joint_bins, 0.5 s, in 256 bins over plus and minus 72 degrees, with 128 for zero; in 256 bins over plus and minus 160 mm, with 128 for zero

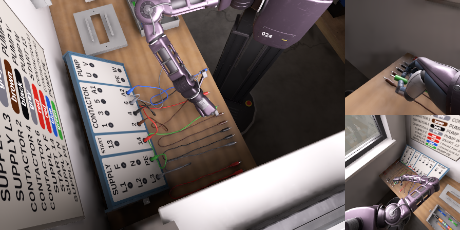R joints 76 65 -115 116 -66 19 154, 355 -118 67, -27 33 -91, 61 78 10, 1, tips 15 30 91, 15 50 92, 5 37 53, -8 35 47, -18 36 43. Torso joints 744. Base. Camera 750 -200 958, -33 -7 -94, -32 95 4

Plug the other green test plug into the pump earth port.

153 128 126 139 108 159 125 0 128 128 128 128 128 128 128 128 128 128 128 128 128 128 128 128 128 128 128
